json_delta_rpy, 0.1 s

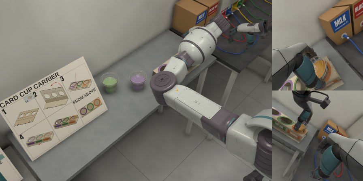R 638 -359 969, 9 1 -100, 98 16 9, 75, tips 21 10 153, 30 106 155, 6 105 155. L 782 -167 948, 0 1 -100, -99 -14 0, 82, tips 22 -8 153, 29 -113 154, 6 -108 154. Base. Camera -16 805 1982, 53 -38 -76, -58 -82 0

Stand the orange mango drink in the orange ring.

{"left": {"position": {"x": 0.3, "y": 0.5, "z": -5.1}, "grip": 0.56}}
